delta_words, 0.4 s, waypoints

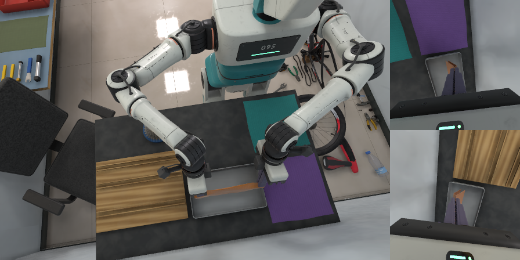R -3 765 33, 9 94 -34, -14 35 93, 2. L 209 767 64, 2 94 -35, 13 -35 -93, 2. Base. Camera 939, -2 95 32, 100 3 0

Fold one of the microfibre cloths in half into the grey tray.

R right 5 down 1 near 34 tipnear 3 tipright 1 close 2 L right 4 near 34 tipnear 4 close 1 B500500500
